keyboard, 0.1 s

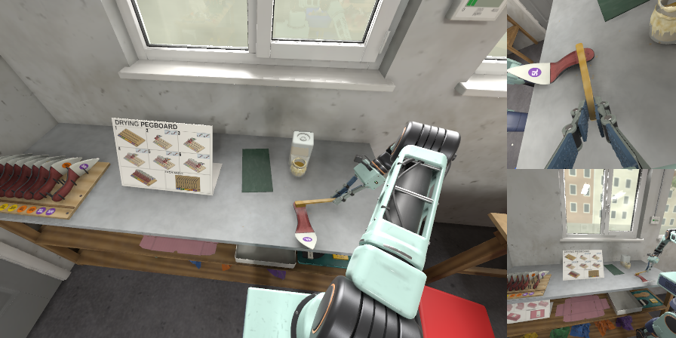R 343 716 469, -63 75 -21, -7 21 97, 13. Base. Head 6 49. Camera 762, 0 75 66, 100 0 0

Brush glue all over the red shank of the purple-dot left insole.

> d2 f1 w7 x4
